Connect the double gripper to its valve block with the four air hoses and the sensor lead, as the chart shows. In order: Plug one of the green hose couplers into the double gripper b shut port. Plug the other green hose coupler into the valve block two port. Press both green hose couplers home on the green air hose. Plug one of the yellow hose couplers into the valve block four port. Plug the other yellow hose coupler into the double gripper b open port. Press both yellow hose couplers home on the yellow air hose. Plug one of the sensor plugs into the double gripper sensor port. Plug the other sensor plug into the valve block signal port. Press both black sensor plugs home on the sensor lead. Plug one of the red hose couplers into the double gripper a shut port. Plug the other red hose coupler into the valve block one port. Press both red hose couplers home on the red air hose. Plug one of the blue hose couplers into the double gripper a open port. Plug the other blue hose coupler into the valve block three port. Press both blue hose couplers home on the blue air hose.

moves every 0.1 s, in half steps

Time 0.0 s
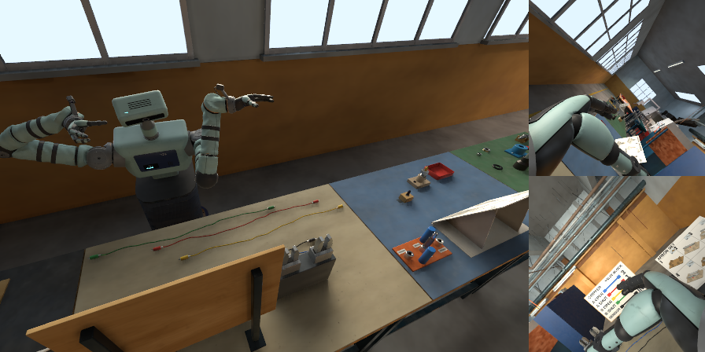C540 R363602429599493491491502400081t513490603i518589604m503590605e256632448 L504590471582488444443496418081t513510603i518411604m503411605e447658440

R501498503 L501498503
R500494504 L500494504
R499484506e499486506 L500484507e497492505
R498472508498500499500e496472511 L499474509498500499500e494484510
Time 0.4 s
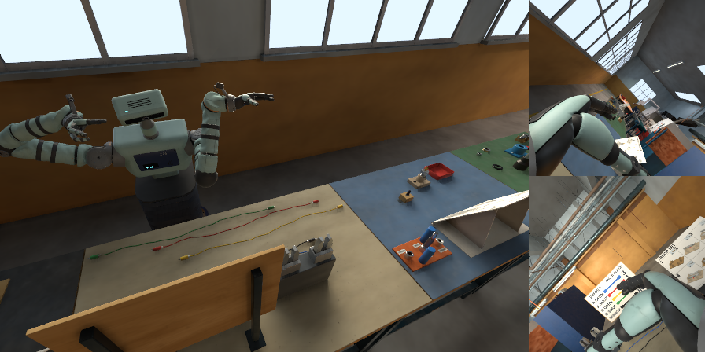C540 R363599430599493491491502400081t513490603i518589604m503590605e256631448 L504587471582488444444496418081t513510603i518411604m503411605e447657440

R498464511e493460517 L498464511e494478515
R499458509e493450524 L499458509e493474517
R500448504e493442528 L499450506e492466518
R499446502e494440531 L501448503e494462519
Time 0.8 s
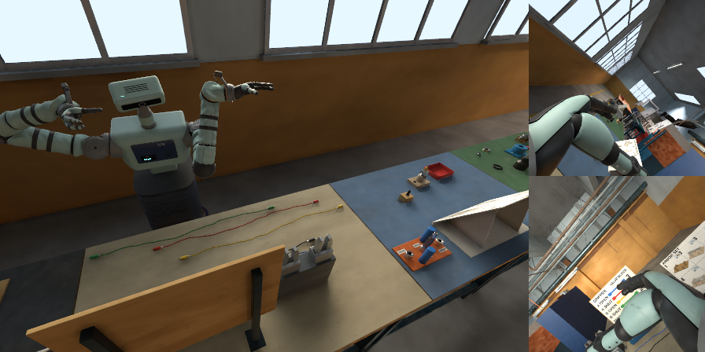C540 R363590431599492491491501400081t513490603i518589604m503590605e254620453 L503579472582488444444496418081t513510603i518411604m503411605e445649444

R501454503e493442528 L502454501e496468519
R501456503e496444528 L501458503e496470519
R501460503e494446527 L501460503e495472518
R501460503e494446527 L502460501e495472518
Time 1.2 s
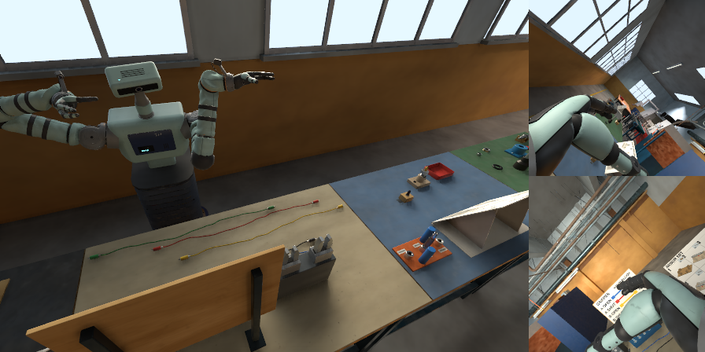C540 R363580431599492491491501400081t513490603i518589604m503590605e253607460 L503568472582488444444496418081t513510603i518411604m503411605e444641448

R499458502e496444528 L502458501e496470516
R499458502e496444528 L501460503e496472516
R501458503e498442527 L501460503e496470516
R501460503e499442525 L502462501e496470516
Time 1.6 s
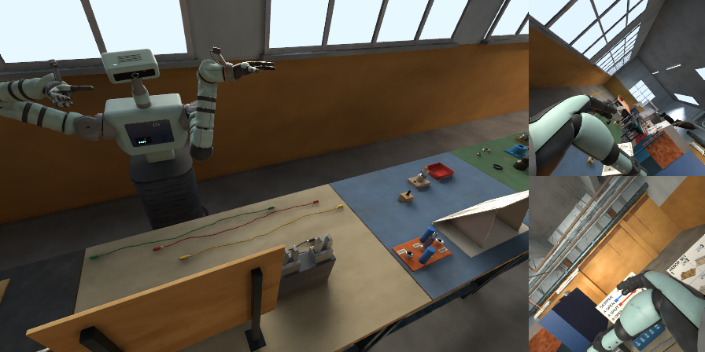C540 R363571431599492491491501400081t513490603i518589604m503590605e252595466 L503559472582488444444496418081t513510603i518411604m503411605e443633452

R501460503e499442525 L502460501e496470516
R502458501e501440526 L502458501e497466514
R500458500e502442524 L501458503e496466514
R499458502e502444520 L501460503e497466514
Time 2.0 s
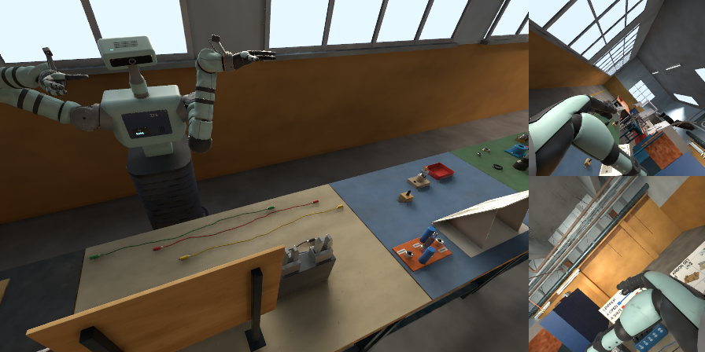C540 R363562431599493491491501400081t513490603i518589604m503590605e252582471 L503550472582488444444496418081t513510603i518411604m503411605e442626455

R501456503e503444518 L502458501e496464514
R502460501e503446515 L502460501e496466511
R500460500e503448515 L502460501e496466511
R500458500e504448514 L502460501e496464511
